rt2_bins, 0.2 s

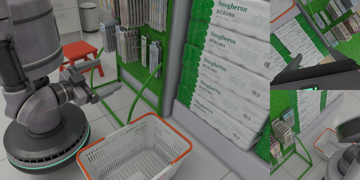R 224 -347 679, 97 21 -7, -17 90 40, 110. Camera -5 -866 1023, 44 67 -59, 83 -55 0

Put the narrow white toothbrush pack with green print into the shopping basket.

0 135 136 125 117 138 142 9
